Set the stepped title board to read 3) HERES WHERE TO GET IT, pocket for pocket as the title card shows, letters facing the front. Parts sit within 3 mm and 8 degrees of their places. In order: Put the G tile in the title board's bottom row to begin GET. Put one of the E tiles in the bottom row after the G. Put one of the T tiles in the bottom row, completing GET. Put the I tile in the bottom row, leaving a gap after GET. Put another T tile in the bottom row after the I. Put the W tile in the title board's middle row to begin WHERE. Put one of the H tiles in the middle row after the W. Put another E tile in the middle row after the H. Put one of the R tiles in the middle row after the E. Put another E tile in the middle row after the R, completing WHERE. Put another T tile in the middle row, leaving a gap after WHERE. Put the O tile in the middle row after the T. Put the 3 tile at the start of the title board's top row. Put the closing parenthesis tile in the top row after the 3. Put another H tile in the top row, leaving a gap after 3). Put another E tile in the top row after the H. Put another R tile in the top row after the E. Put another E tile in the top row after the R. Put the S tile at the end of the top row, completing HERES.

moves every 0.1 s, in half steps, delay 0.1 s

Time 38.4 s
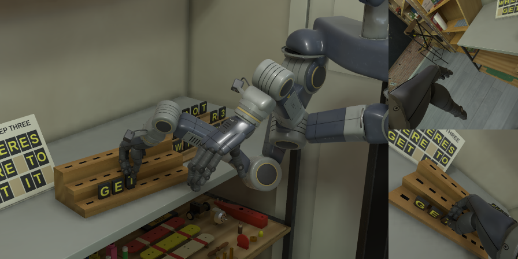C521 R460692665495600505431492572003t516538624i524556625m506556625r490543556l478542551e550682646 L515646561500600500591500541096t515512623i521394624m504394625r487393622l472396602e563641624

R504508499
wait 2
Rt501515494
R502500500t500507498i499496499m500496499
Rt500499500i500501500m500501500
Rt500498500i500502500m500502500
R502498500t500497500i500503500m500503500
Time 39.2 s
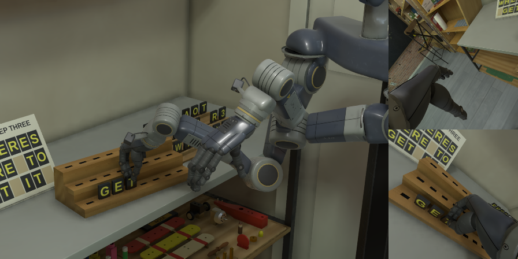C521 R461694665494600505431492572004t516537624i524557625m507556625r490543556l478542551e551683647 L515646561500600500591500541096t515512623i521394624m504394625r487393622l472396602e563641624

R502496500t500497500i500504500m500504500
R502492500t500494500i500506500m500506500r500499502l500499502
R502480500m500506500r500499504l500499503
R502468502r500497505l501498506
R507452507r500499506l500499503
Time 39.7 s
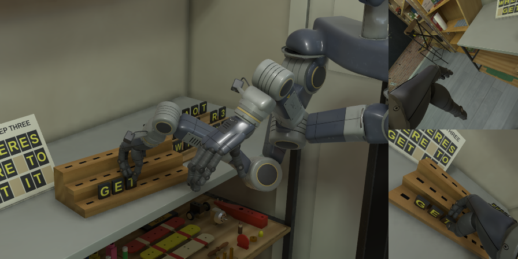C521 R460692665495600505431492572017t516531624i524563625m506563625r490542558l478541553e550682646 L515646561500600500591500541096t515512623i521394624m504394625r487393622l472396602e563641624

R514440518l501498504
R530444543500498500500r500501504l501499503e489490495
R543456567r500500502l501499503
R553474582500498500500r500500502
R556490590500496500500r500499501l500500501
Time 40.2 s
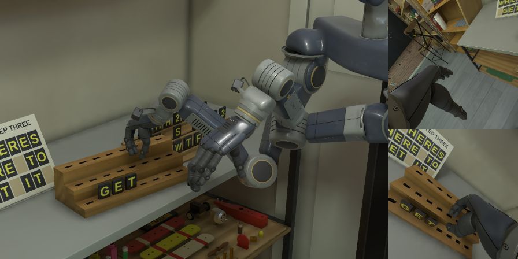C521 R466678674494600505430492571020t516530624i524564625m507565625r490541565l479539559e547680646 L515646561500600500591500541096t515512623i521394624m504394625r487393622l472396602e563641624

R556498594
R558500591500498500500
R558502591500498500500
R558502591500498500500
R558500591502496500500
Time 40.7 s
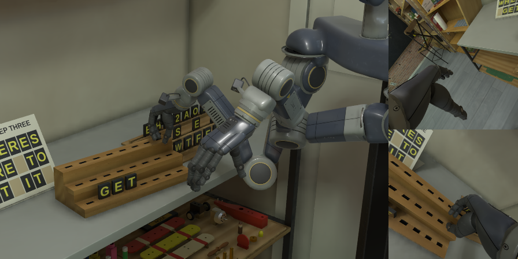C521 R482678699494600505428492569020t516530624i524564625m507565625r490540566l479539559e550686655 L515646561500600500591500541096t515512623i521394624m504394625r487393622l472396602e563641624

R558500591
R558502591500498500500
R558502589500498500500e476496529
R555500586500498500500
R551500580500498500500
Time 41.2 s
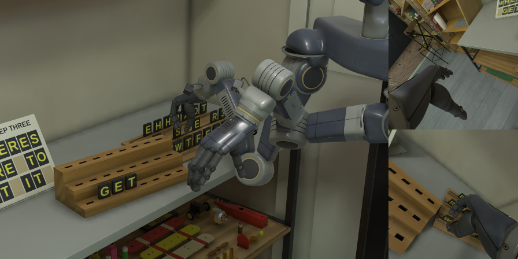C521 R497678725494600505426492567020t516530624i524564625m507565625r490540566l479539559e547687664 L515646561500600500591500541096t515512623i521394624m504394625r487393622l472396602e563641624

R548500576
R548500572502498500500
R547500570
R547502569500498500500
R545500569500498500500
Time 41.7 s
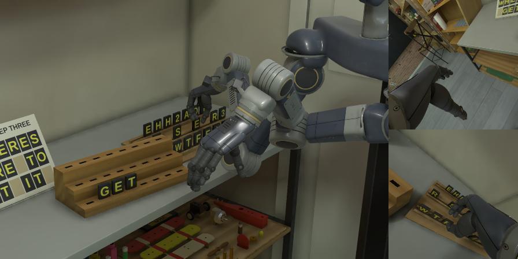C521 R510679747494600505425492565020t516530624i524564625m507565625r490540566l479539559e538683676 L515646561500600500591500541096t515512623i521394624m504394625r487393622l472396602e563641624

R545500571t499499500
R545500571500498500500
R545502571
R548504574502498500500
R550508574e500478563
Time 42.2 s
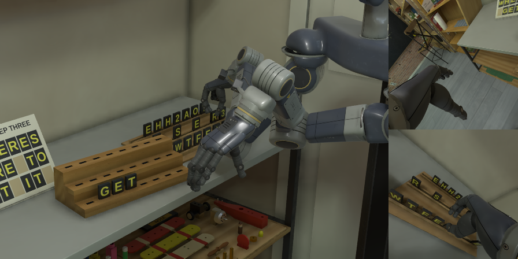C521 R523680767494600504423493564020t515529624i524564625m507565625r490540566l479539559e533678694 L515646561500600500591500541096t515512623i521394624m504394625r487393622l472396602e563641624

R547518570e505482552
R540530561
R527538539
R514538516
R506524503
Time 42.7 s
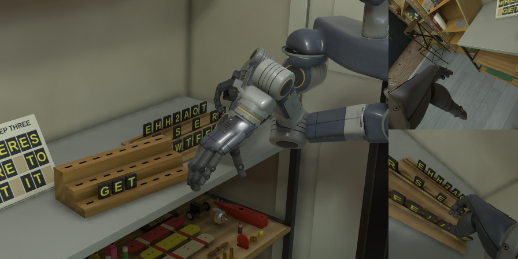C521 R533687784494600504423493563021t515529624i524564625m506565625r490540566l479539559e536675707 L515646561500600500591500541096t515512623i521394624m504394625r487393622l472396602e563641624

hold
hold
hold
R500514498t500504500i500496500m500496500
R500528498t500505500i500495500m500495500
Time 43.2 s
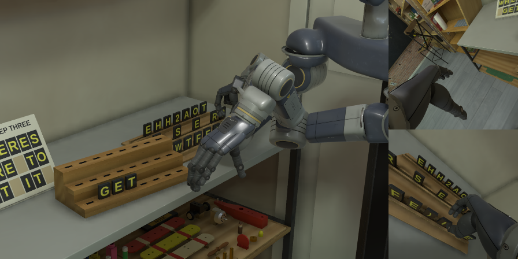C521 R534690785494600505423493563021t515529624i524564625m506565625r490540566l479539559e537676706 L515646561500600500591500541096t515512623i521394624m504394625r487393622l472396602e563641624

R502526498i500495500m500495500
R502514498t500504500i500495500m500495500
R502504500t500504500i500495500m500495500
Rt500504500i500495500m500495500
Rt500504500i500494500m500495500
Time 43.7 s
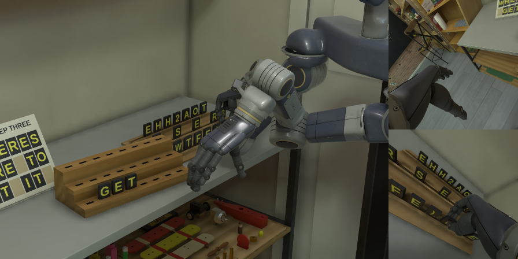C521 R533695785494600505423493563007t515535624i524557626m507557625r490540566l479539559e538678703 L515646561500600500591500541096t515512623i521394624m504394625r487393622l472396602e563641624

Rt500502499i499498499m500499499
Rt501509497i499496498m499496498r500500499l500500499
Rt502516494i498494497m499494496r500500497l501500497
Rt502518493i498493497m499493496
R502492498t502517494i498492497m500492496r500500497
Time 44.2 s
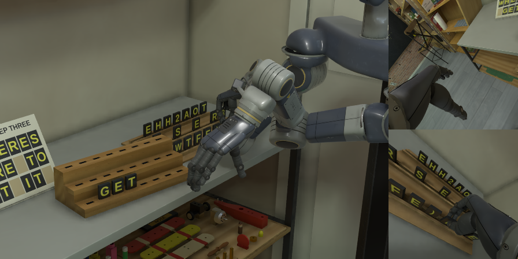C521 R533695785494600505423493563004t515536624i524555625m506555625r490540565l479539558e538678703 L515646561500600500591500541096t515512623i521394624m504394625r487393622l472396602e563641624

R502474498r500500497l501500497
R502456498
R501438496r500500497
R496424488r500500497l500500498e475468523
R483418466
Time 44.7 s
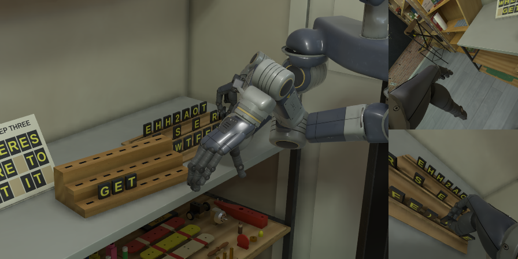C521 R533686784494600505423492563003t515537624i523555625m507555625r490540560l480539554e536675707 L515646561500600500591500541096t515512623i521394624m504394625r487393622l472396602e563641624

R470424443
R464446426500502500500r499501498l500501499
R459468417
R457486415498502500500
R459494419498504500500r500502499l500501499
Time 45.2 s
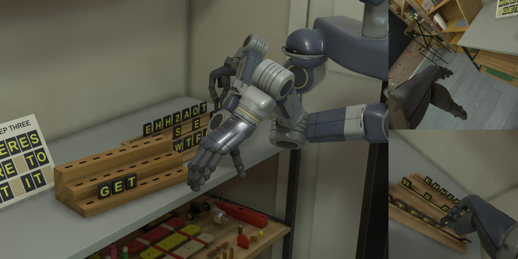C521 R525670768494600506424492564003t515537624i523555625m507555625r490540557l479540552e529672701 L515646561500600500591500541096t515512623i521394624m504394625r487393622l472396602e563641624

R462496422498504500500
R462496422498504500500e505518431
R462496422500504500500e511518430
R462496424500504502500
R462496424
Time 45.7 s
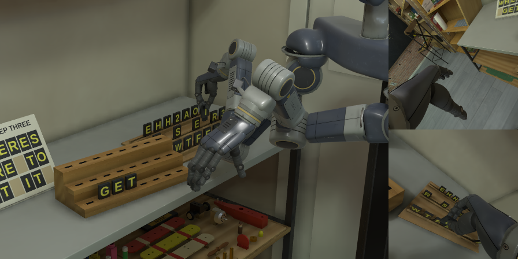C521 R513669746495600506426492567003t515537624i523555625m507555625r490542556l478541551e531678681 L515646561500600500591500541096t515512623i521394624m504394625r487393622l472396602e563641624

R462498422498504500500
R462498422
R459496419500504500500
R456496413500504500500
R454494409500504500500
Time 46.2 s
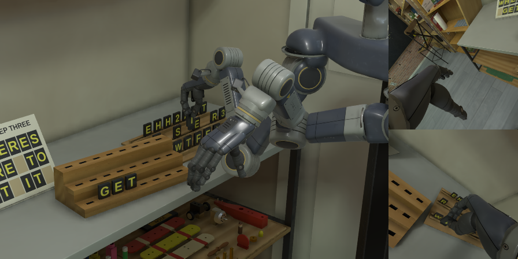C521 R501668725494600506429492570003t515537624i523555625m507555625r490542556l478541551e539683667 L515646561500600500591500541096t515512623i521394624m504394625r487393622l472396602e563641624

R452496407500504500500
R451498405498504500500
R453500405498504500500
R454506407500504500500
R454524413500504500500
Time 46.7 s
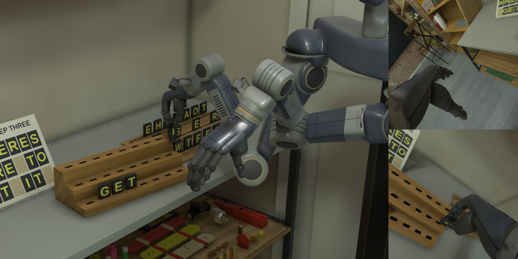C521 R487668699495600506432492573003t515537624i523555625m507555625r490542556l478541551e544683656 L515646561500600500591500541096t515512623i521394624m504394625r487393622l472396602e563641624

R460542423
R473558445
R486566468
R496562484
R501548494
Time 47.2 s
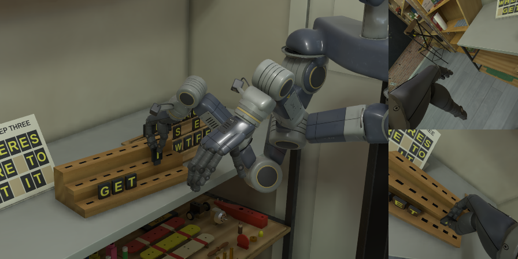C521 R477681681495600506434492574003t515537624i523555625m507555625r490542556l478541551e553687654 L515646561500600500591500541096t515512623i521394624m504394625r487393622l472396602e563641624

R502526500
hold
hold
hold
R504500499
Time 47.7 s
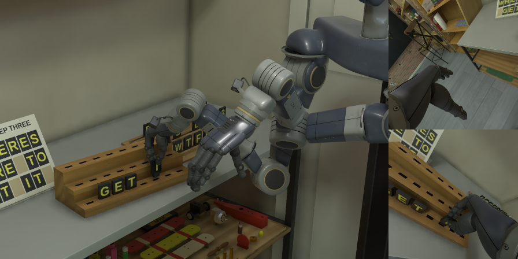C521 R477688680495600506433492574003t515537624i523555625m507555625r490542556l478541551e558689657 L515646561500600500591500541096t515512623i521394624m504394625r487393622l472396602e563641624

R502504502500502500500
R502508502500504500500
R502508500
R502508498
R504508499
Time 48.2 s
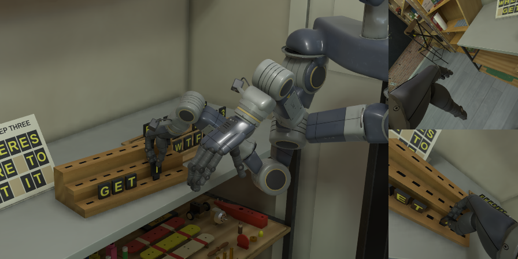C521 R477690680495600506435492575003t515537624i523555625m507555625r490542556l478541551e558690657 L515646561500600500591500541096t515512623i521394624m504394625r487393622l472396602e563641624

R504508499
R502508500
R502508500
R502508500
R502506500
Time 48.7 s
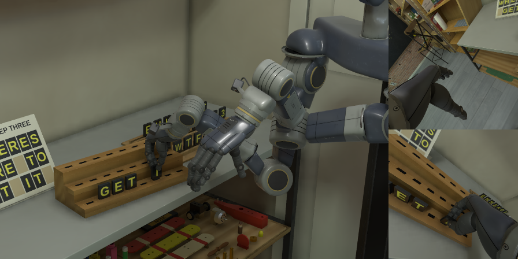C521 R477693680495600506435492575003t515537624i523555625m507555625r490542556l478541551e560691659 L515646561500600500591500541096t515512623i521394624m504394625r487393622l472396602e563641624

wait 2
R502500500t502514495i499493497m499493497r500501499l500501500
Rt501506498i500497499m499497499r500501500
Rt500499500i500501500m500501500r500499500l500499500
R502498500t500498500i499502500m500502500r500499500l500499500
R502496500t500497500i500503500m501503500
R502492500t500497500i500504500m500504500
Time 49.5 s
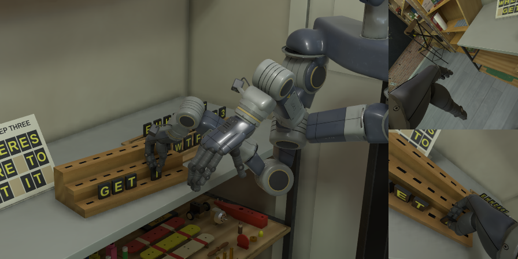C521 R477694680495600506435492575006t515535624i524556625m507557625r490542556l478541551e561691659 L515646561500600500591500541096t515512623i521394624m504394625r487393622l472396602e563641624

R504480499t500494500i500508500m500507500r500500503l501499502
R504468499t500496500r500499503l501499505
R505452507500498502500r500499507l501499505
R511440521500496502500
R521444550500494500500m499501500r500499503l500500502
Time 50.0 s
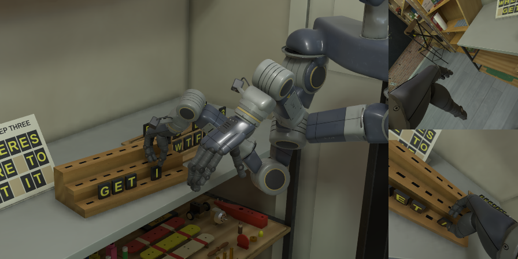C521 R478687681494600506434492575019t515530624i523564625m507564625r490541560l479540555e557689657 L515646561500600500591500541096t515512623i521394624m504394625r487393622l472396602e563641624

R530456579500492500500r500500502l500500502
R536474594500492500500r500500502
R539490600500494500500l500500502e486500520
R539498602500494500500r500500502
R539500600502492500500
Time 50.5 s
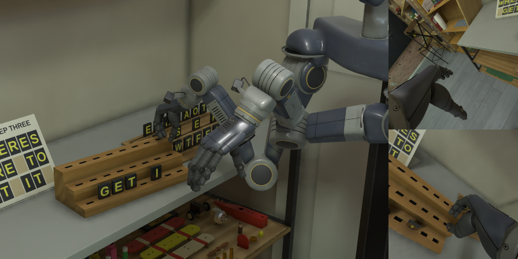C521 R485677702494600505430492571020t515529624i523565625m506565625r490540565l478539558e551688660 L515646561500600500591500541096t515512623i521394624m504394625r487393622l472396602e563641624

R539500598502492500500
R537502596500492500500
R536506594500494502500
R536514592500494502500
R532526578
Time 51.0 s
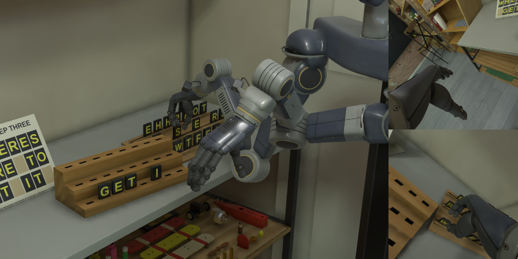C521 R495678730494600505425492565020t515529624i523565625m506565625r490540566l478539559e544687669 L515646561500600500591500541096t515512623i521394624m504394625r487393622l472396602e563641624

R526538561502498500500
R517544538
R510542515
R504524503
R502506500
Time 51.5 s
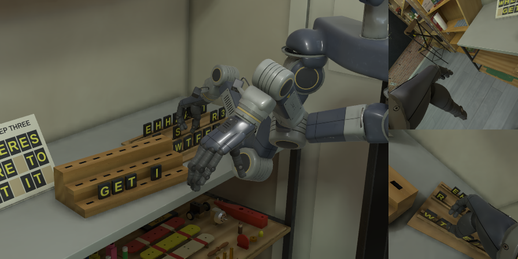C521 R501689745494600505423492564020t515529624i523565625m506565625r490540566l478539559e548689674 L515646561500600500591500541096t515512623i521394624m504394625r487393622l472396602e563641624

hold
hold
R502514498t500503500i500496500m500496500
R502530498t500504500i500495500m500495500
R502526500i500495500
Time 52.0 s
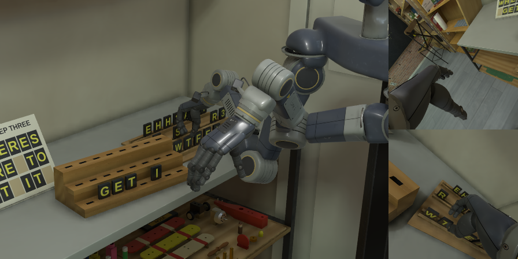C521 R500692745494600505423492563017t515531624i523563625m506563625r490540566l478539559e550690673 L515646561500600500591500541096t515512623i521394624m504394625r487393622l472396602e563641624

R502512500t500503500i500495500m500495500
R502504498t500503500i500495500m500495500
Rt500503500i500495500m500495500
Rt500503500i500494500m500495500
R504498499t500499500i500494500m500495500
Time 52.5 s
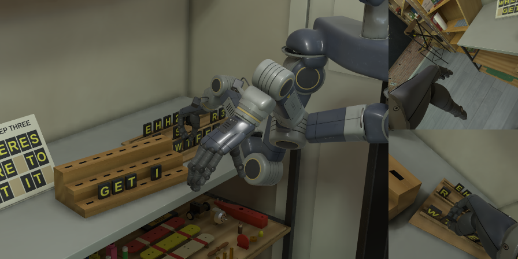C521 R500695744494600505423492564006t515535624i524556626m506556626r490540566l478539559e554691673 L515646561500600500591500541096t515512623i521394624m504394625r487393622l472396602e563641624

Rt500504499i500498499m500498499
Rt501512496i499497497m500497497r500500498l501500498
R502498500t502519493i498495496m500496496r500500497
R502492500i498493497m500494497l501500497
R502478500t502515495m499492497r500500497
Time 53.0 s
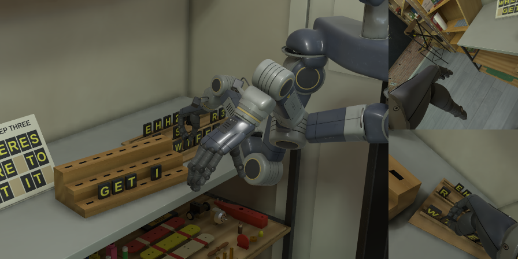C521 R500695745494600505423492564003t515537623i524555625m507555625r490540564l479540557e554691673 L515646561500600500591500541096t515512623i521394624m504394625r487393622l472396602e563641624

R502460498i498491497r500500497l500500498
R501442496m499492496l500500498
R501430492r500500497l500501498
R497422476
R493420459500504500500r500500497l500501498e443464495
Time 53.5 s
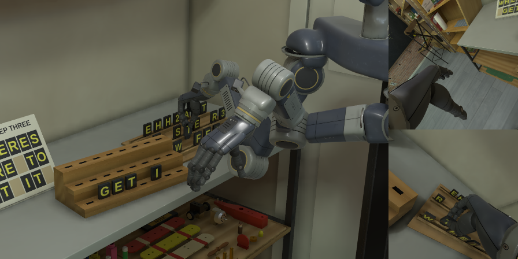C521 R500681743494600505423492564003t515536624i524554625m506554625r491540560l479540554e544687675 L515646561500600500591500541096t515512623i521394624m504394625r487393622l472396602e563641624

R486434435500506500500
R481452418500506500500
R481472412500506500500r499501499l500501498
R481488412498506500500
R480496410498508500500
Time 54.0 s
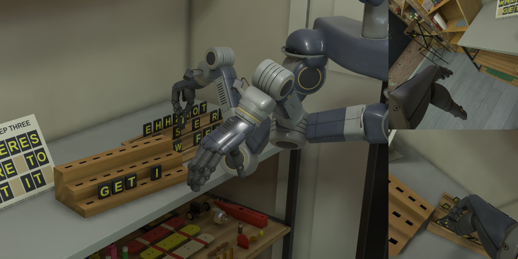C521 R495668723494600506427491568003t515536624i523554625m506554625r490540557l478541552e537682668 L515646561500600500591500541096t515512623i521394624m504394625r487393622l472396602e563641624

R478498408500508498500r500501499
R478504406500506498500
R478514406500506500500
R481530414500506500500r500502499
R485548427498506500500
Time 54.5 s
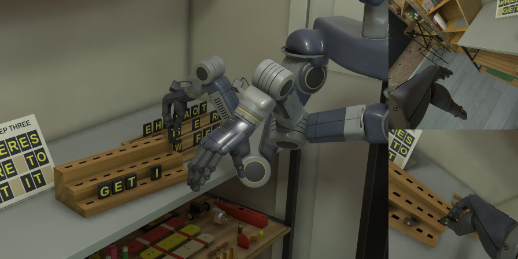C521 R488670698494600506432492573003t515536624i523554625m506554625r490541556l478542551e546685659 L515646561500600500591500541096t515512623i521394624m504394625r487393622l472396602e563641624

R490560451
R494564472
R498556488
R501542496500500500500
R504522498
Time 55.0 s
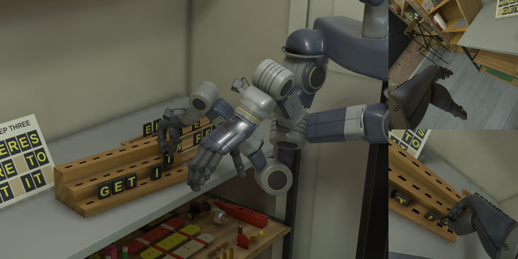C521 R486686688495600506433492574003t515536624i523554625m506554625r490543556l478542551e561691661 L515646561500600500591500541096t515512623i521394624m504394625r487393622l472396602e563641624

R504506499
R502498500
hold
R502498500
R502502500
R502508502
R502510502
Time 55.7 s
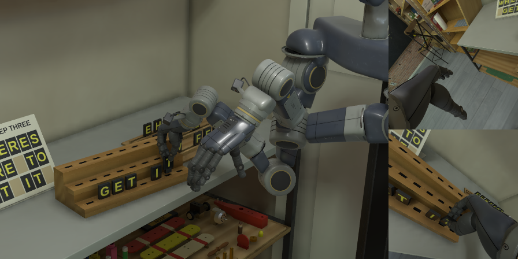C521 R486688688495600506433492574003t515536624i523554625m506554625r490543556l478542551e563692663 L515646561500600500591500541096t515512623i521394624m504394625r487393622l472396602e563641624

R502508500
R502506500
R502508500
R502508500
R502508500
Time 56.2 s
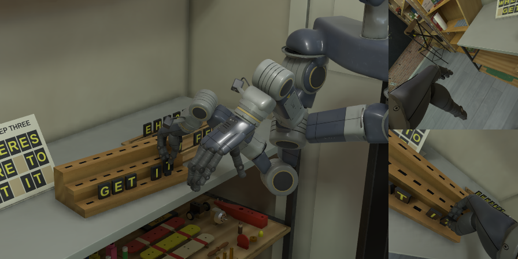C521 R486691688495600506434492574003t515536624i523554625m506554625r490543556l478542551e565693664 L515646561500600500591500541096t515512623i521394624m504394625r487393622l472396602e563641624

R504508498
R504508498
R502504500
hold
hold
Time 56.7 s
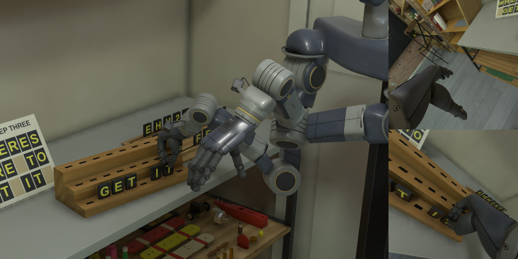C521 R486694688495600506433492574003t515536624i523554625m506554625r490543556l478542551e567694666 L515646561500600500591500541096t515512623i521394624m504394625r487393622l472396602e563641624

R502500500t501514495i499493497m500494497
Rt501506498i499497499m500497499
Rt500499500i500501500m500501500
R502496500t500498500i500502500m499502500
Rt500497500i500503500m500503500
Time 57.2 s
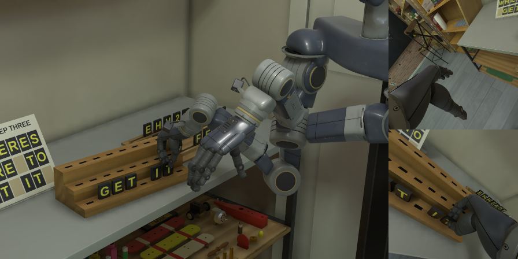C521 R486694688495600506433492574004t515535624i524555625m507555625r490543556l478542551e567694666 L515646561500600500591500541096t515512623i521394624m504394625r487393622l472396602e563641624

R502494500t500496500i500504500m500504500
R504482499t500494500i500508500m500508500r500499502l500499501
R504470499t500497500r500498506l501498505
R502458504500498500500t500498500r500499505l500499504
R504446514500496500500r500499503l500499503
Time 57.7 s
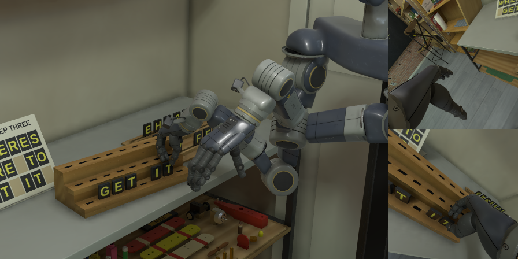C521 R486690688495600506433492574018t515529624i524563625m506563625r490542558l478541552e565693664 L515646561500600500591500541096t515512623i521394624m504394625r487393622l472396602e563641624

R507444539500494500500r500500502l501498503
R512452565500492500500r500500502l501498503
R515466583500492500500r500500502
R514480593500492502500r500500502
R514490595500492502500r500500502l500500501
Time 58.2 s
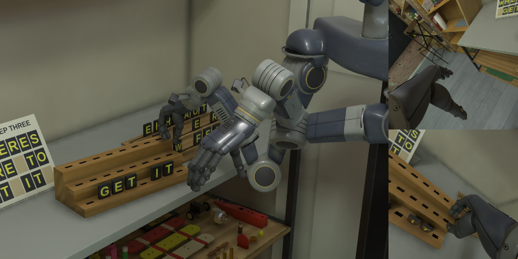C521 R488677702495600505429493570020t515529624i524564625m506565625r490541563l479538558e553689662 L515646561500600500591500541096t515512623i521394624m504394625r487393622l472396602e563641624

R516498593500492500500r500500502
R516510591502492500500l500501501
R515520585502492502500r500499501l500501501
R513534569r500499501
R510544549500498500500
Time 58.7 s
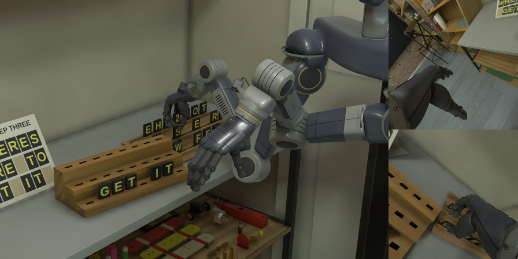C521 R491679727494600505424492564020t515529624i524565625m506565625r490541565l479539559e546687670 L515646561500600500591500541096t515512623i521394624m504394625r487393622l472396602e563641624

R507546525
R505540509
R502522500
R502506498
hold
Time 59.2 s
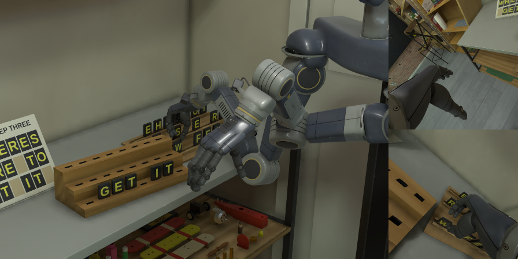C521 R492690735494600505423493563020t515529624i524565625m506565625r490540566l479539559e552690672 L515646561500600500591500541096t515512623i521394624m504394625r487393622l472396602e563641624

hold
R504514499t500504500i500495500m500495500
R504528499
R504524499i500495500m500495500
R504512498t500503501i500495500m500495500
